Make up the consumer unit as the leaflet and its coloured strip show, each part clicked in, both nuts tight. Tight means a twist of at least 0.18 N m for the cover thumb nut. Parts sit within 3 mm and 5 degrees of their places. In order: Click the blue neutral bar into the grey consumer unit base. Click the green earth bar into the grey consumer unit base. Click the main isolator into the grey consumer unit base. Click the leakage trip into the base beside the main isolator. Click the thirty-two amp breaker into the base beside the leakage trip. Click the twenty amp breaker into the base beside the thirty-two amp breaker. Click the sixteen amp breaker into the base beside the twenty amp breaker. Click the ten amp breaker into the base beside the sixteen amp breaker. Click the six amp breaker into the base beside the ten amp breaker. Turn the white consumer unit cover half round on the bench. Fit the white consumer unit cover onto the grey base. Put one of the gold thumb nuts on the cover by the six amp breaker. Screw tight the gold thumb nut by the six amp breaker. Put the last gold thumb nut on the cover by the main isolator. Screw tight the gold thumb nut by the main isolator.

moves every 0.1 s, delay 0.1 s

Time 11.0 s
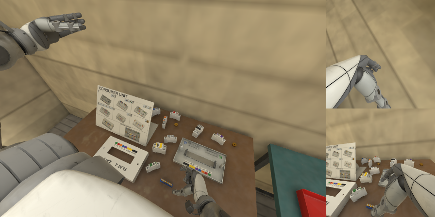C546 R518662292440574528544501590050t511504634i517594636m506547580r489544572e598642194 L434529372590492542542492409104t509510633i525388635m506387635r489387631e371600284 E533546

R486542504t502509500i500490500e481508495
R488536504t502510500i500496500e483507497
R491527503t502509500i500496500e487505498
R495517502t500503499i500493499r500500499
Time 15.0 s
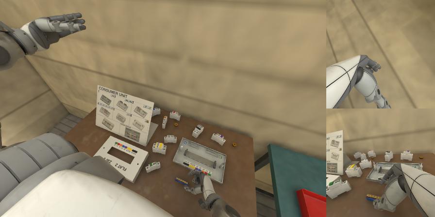C546 R533680297439574527541501591029t513519634i516583635m506547580r489544571e607636191 L434529372590492542542492409104t509510633i525388635m506387635r489387631e371601284 E533546

hold
hold
R497506501t501505500i500497500e498502503
R494513502t502509500i500494500
R491519503t502511500i500491500
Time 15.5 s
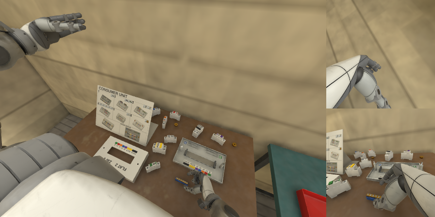C546 R532682297439574527541501591026t514522634i516581635m506547580r489544571e607637192 L434529372590492542542492409104t509510633i525388635m506387635r489387631e371601284 E533546

R490523503t502511500i500489500
R492520503t502510500i500489500
R495514501t501509500i500489500
R498507500t500501499i500497499
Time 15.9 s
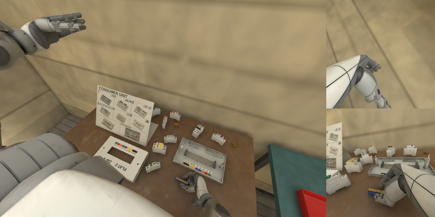C546 R528691299439574527541501591004t516537634i517566636m506547580r489544571e599641192 L434529372590492542542492409104t509510633i525388635m506387635r489387631e372601284 E533546

Rt500507498i501492498m500500498r500500498
Rt501513495i502487495m500500496r500500497
Rt501516495i502485495r500500497
Rt501516495m500500497r500500497
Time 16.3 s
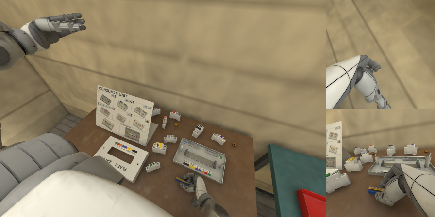C546 R528692299439574527542501591001t517538633i517563635m507547577r489544568e599641192 L434529372590492542542492409104t509510633i525388635m506387635r489387631e371601284 E533546

Rt501515495m500500497r500500497
Rt501515495m500500497r500500497
Rt501515495m500500497r500501497
Rt501515495m500500497r500501497
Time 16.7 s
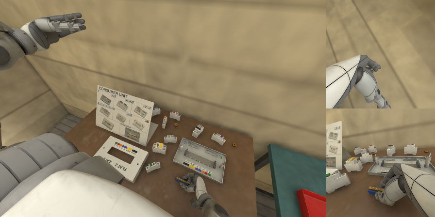C546 R528692299439574527542501591001t517539634i517564635m507548574r489544565e599641192 L434529372590492542542492409104t509510633i525388635m506387635r489387631e371601284 E533546

Rt501515495m500500497r500501497
Rt501514495m500500497r500501497
Rt501514495m500500497
Rt501514495m500501497r500501499
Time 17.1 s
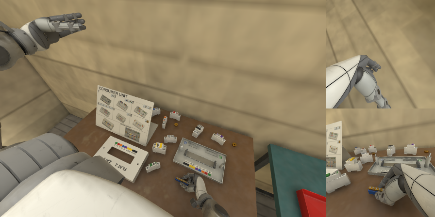C546 R528692299439574527542501591001t517539634i517564635m507548570r489545561e599641192 L434529372590492542542492409104t509510633i525388635m506387635r489387631e371601284 E533546

Rt501514495
R500499499t501518493i503483493
R500493499t502524490i504477490e506498503
R501487501t502525490i504476490e510496506
R504480507t503525489i505475489e513494511
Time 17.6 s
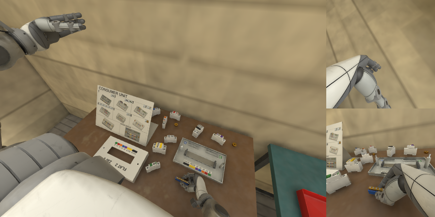C546 R528689299439574527542501591000t517540633i520564635m507549568r489546560e601640193 L434529372590492542542492409104t509510633i525388635m506387635r489387631e371600284 E533546

R508474514t502525490e516493518
R512474524t503524489e518491527
R515477533500501500500t503525489e519490535
R518480540t503525489
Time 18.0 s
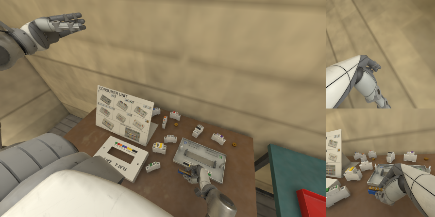C546 R532679307439574527542501591000t517540633i517563635m507549568r489546560e606638200 L434529372590492542542492409104t509510633i525388635m506387635r489387631e371601284 E533546

R520482543t503525489
R521483544t503525489
R521484544t503525489e514482540
R521486544500501500500t503525489e512481539
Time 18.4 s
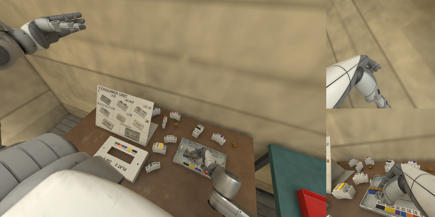C546 R540672326439574527542501591000t517540633i517563635m507549568r489546560e613633217 L434529372590492542542492409104t509510633i525388635m506387635r489387631e371600284 E533546

R520490543t503525489e508483535
R519496538t503525489e504487530
R517501533t503525489e500490525
R512503524t503525489e498495518
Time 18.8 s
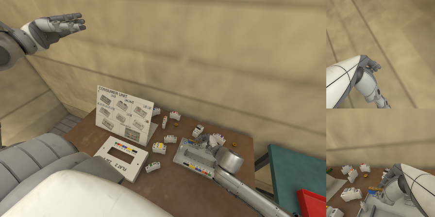C547 R549669344439574527543502590000t517540633i517563635m507549568r489546560e616625232 L434529372590492542542492409104t509510633i525388635m506387635r489387631e371601283 E533546

R508503515t503525489e497498511
R504502506t503525490e498500504
Rt503525490e499500501
Rt503525489
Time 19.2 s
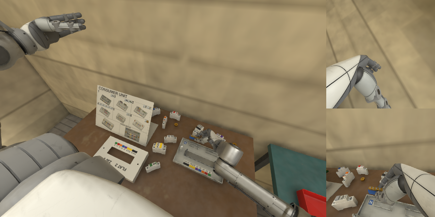C547 R551671351439574527543502590000t517540633i517563635m507549568r489546560e616623238 L434529372590492542542492409104t509510633i525388635m506387635r489387631e371600283 E533546

Rt503525489
R500499498500501500500t503525489
Rt503525489
Rt503525489
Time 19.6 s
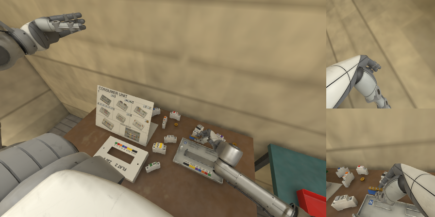C547 R551670351439574528544502590000t517540633i517563635m507549568r489546560e616623238 L434529372590492542542492409104t509510633i525388635m506387635r489387631e371600283 E533546

Rt503525489
Rt503525490
Rt503525490
R500502499503500500500t503525489
R500508498506500500500t503525489
R499516497509500500500t503525489
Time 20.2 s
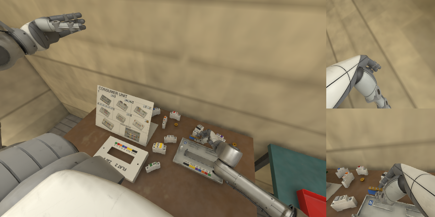C547 R551671351439574530544499590000t517539633i517563635m507549568r489546560e615625237 L434529372590492542542492409104t509510633i525388635m506387635r489387631e371600283 E533546

R499523496514500500500t503525489
R499527495516500500500t503525489
R499528495516500500500t503525490
R499526495513500500500t503525490
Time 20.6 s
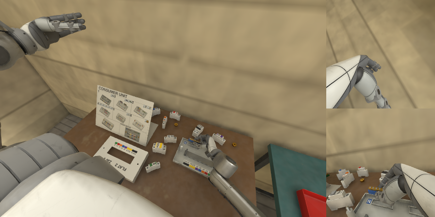C546 R551681351439566543543482588000t517540633i517563635m507549568r489546560e600638226 L434529372590492542542492409104t509510633i525388635m506387635r489387631e371600284 E533546

R500521495509501500500t503525489
R501514497t503525489
R501508497t503525489
R502503496t503525489
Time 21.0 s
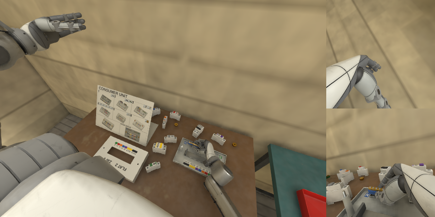C546 R551689350439561550543472586000t517540633i517563635m507549568r489546560e581647219 L434529372590492542542492409104t509510633i525388635m506387635r489387631e372600284 E533546

R502500495t503525490
R501500496499500498500t503525490
R500501498496501496500t503525490
R499501499493502496500t503525490
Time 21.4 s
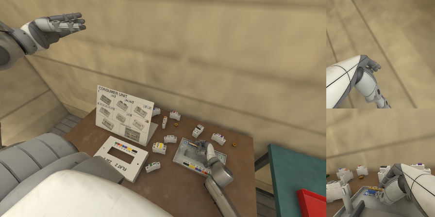C546 R551690349441563550543472586000t517540633i517564635m507549568r489546560e581647218 L434529372590492542542492409104t509510633i525388635m506387635r489387631e371600284 E533546

R500501500490502498500t503524490e533487514
R500501501488501502500t503523490
R501502502486500505500t502522490
R502502502487499505500t502522490
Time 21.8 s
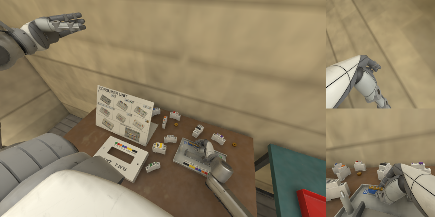C546 R551690349442570541545486588000t517542633i517565635m507549568r489546560e592642224 L434529372590492542542492409104t509510633i525388635m506387635r489387631e371600284 E533546

R502501501490499504500t502522491i505472488
R502501501494500502500t502522491i505473488
R501501501t502523490
Rt503524490
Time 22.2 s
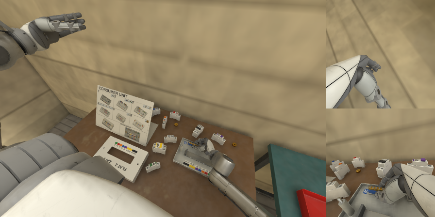C546 R552690350438572532545499589000t517540633i518564635m507549568r489546560e603635232 L434529372590492542542492409104t509510633i525388635m506387635r489387631e371600284 E533546

Rt503524490
Rt503524490
Rt503524490
Rt503524490
R500503500t503524490
R500505500t503524490
R500508500t503524490
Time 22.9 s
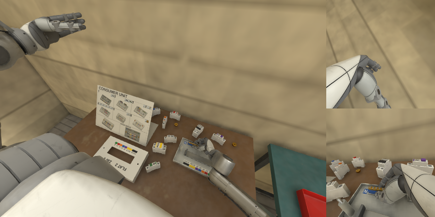C546 R551691351438572532545499589000t517540633i518564635m507549568r489546560e603634233 L434529372590492542542492409104t509510633i525388635m506387635r489387631e371600284 E533546

R501512499t503524490
R501513499t502525489
R501514499t502525489i503475489
R501512500t502525490
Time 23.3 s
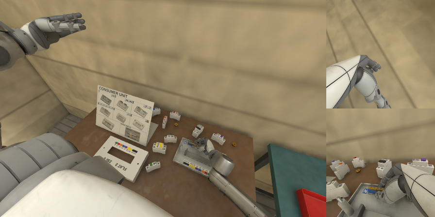C546 R552691351438571533545497589000t517540633i519563635m507549568r489546560e603635233 L434529372590492542542493409104t509510633i525388635m506387635r489387631e372601284 E533546

R500508500t503525490
R500507500t502524490
R500506500t502524490
Rt502525490
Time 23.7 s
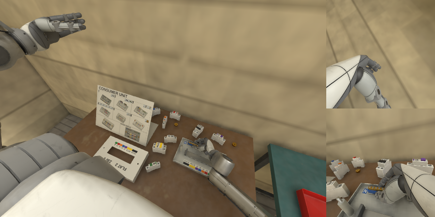C546 R552691351438572533545498589000t517540633i519563635m507549568r489546560e603635233 L434529372590492542542493409104t509510633i525388635m506387635r489387631e371601284 E533546

Rt502525490
Rt502525490
Rt501513495i501487495
R500504500t500500499i500499500
R500503500t500499500i500501500
R500501499500500500500
Rt500501500i500502500
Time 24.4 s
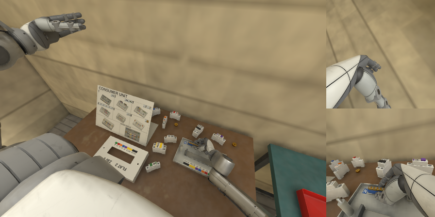C546 R552691350438572532545499589002t517538633i519563635m507549568r489546560e603635233 L434529372590492542542492409104t509510633i525388635m506387635r489387631e371600284 E533546

Rt500499500i500502500
R500500500i500503500
hold
R500500499i499504501
R500499499
R500497499
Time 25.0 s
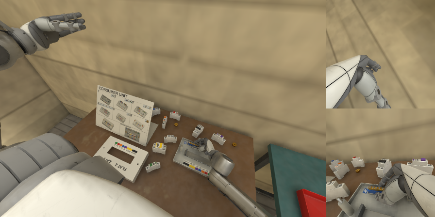C546 R551691350438572533545499589004t516537634i519565635m507549568r489546560e603635232 L434529372590492542542492409104t509510633i525388635m506387635r489387631e371600284 E533546

R500494498i500504501
R500489498
R501482498
R502476498e516488502
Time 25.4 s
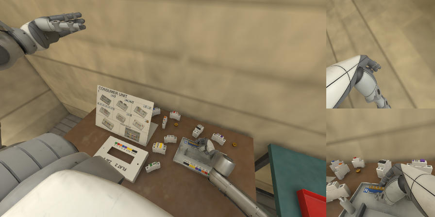C547 R551689349439572532545499589005t516537634i519568635m507549568r489546560e604634231 L434529372590492542542492409104t509510633i525388635m506387635r489387631e371600283 E533546

R504470498i501500500e521485503
R505468498e521484503
R507470497t500498500i500499500m500499502r500499502e520484502
R506475497i498498500m500498507r500499505e516486502
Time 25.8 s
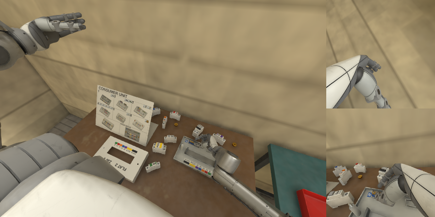C547 R553677349439572533546499589006t516537634i520569636m507549568r489546560e612629233 L434529372590492542542492409104t509510633i525388635m506387635r489387631e371600284 E533546

R503482498t500498501m500498508r500497507e511490502
R502490498t500498501i498500500m500499508r500498507e506494501
Rm500500505r500499505e503498500
Rr500500503
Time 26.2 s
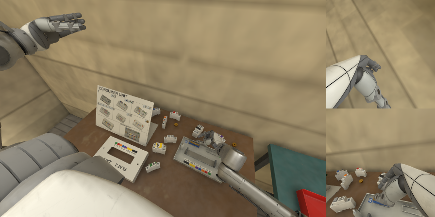C547 R554669349439572533545499589006t516534634i517567636m507546576r489543568e617624233 L434529372590492542542492409104t509510633i525388635m506387635r489387631e371601283 E533546

Rm500501502
hold
R500495499
R500488499
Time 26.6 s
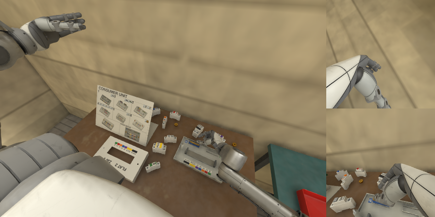C547 R554668349438572532545499589008t516534634i517568636m507547580r489543571e618624233 L434529372590492542542492409104t509510633i525388635m506387635r489387631e371600284 E533546

R500477499
R500465498e516481507
R500454498e520474510
R500448499e521471512
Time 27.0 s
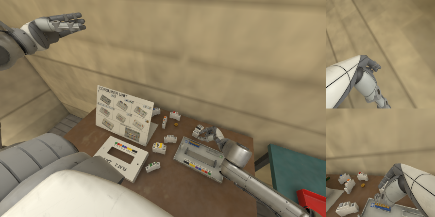C547 R555657348439572533546498589008t516534634i517568636m507547580r489543571e621619235 L434529372590492542542492409104t509510633i525388635m506387635r489387631e371601284 E533546

R500447499e519470513
R500450499e517471512
R500459498e514475510
R500471498e509482508
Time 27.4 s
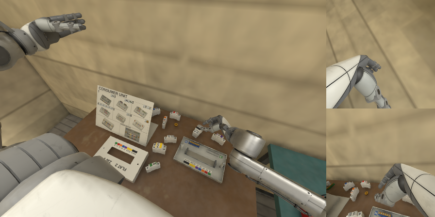C547 R554635348439572533546499589008t516534634i517568636m507547580r489543571e629607240 L434529372590492542542492409104t509510633i525388635m506387635r489387631e371601283 E533546

R500484499e505490504
R500493499e502496502
Re501499500
hold
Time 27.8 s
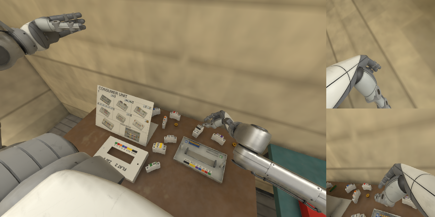C547 R555629348438572532545499589008t516534634i517568636m507547580r489543571e632602242 L434529372590492542542492409104t509510633i525388635m506387635r489387631e371600284 E533546

hold
B500501503
B499504511
R499499499 B497509524
B494514536
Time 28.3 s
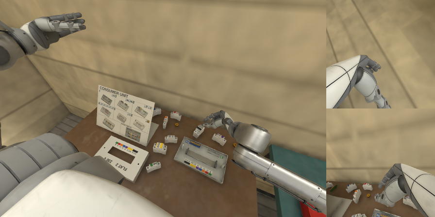C546 R554629348438572532545499589008t516534634i517568636m507547580r489543571e631602243 L434529372590492542542493409104t509510633i525388635m506387635r489387631e370600284 E533546

B493517547
B492521557
B490524565
B489526570
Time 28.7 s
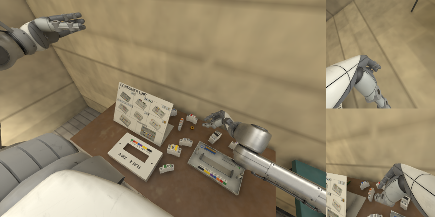C546 R554629348438572532545499589008t516534634i517568636m507547580r489543571e632602243 L434529372590492542542492409104t509510633i525388635m506387635r489387631e371600284 E533546

B489526574
B488527576
B488527576
B489526572
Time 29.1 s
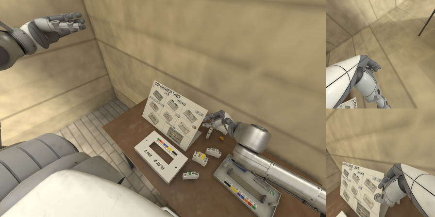C547 R554629348438572532545499589008t516534634i517568636m507547580r489543571e630602246 L434529372590492542542492409104t509510633i525388635m506387635r489387631e368600280 E533546

B490524567
B491522560
B493519552
B494515542
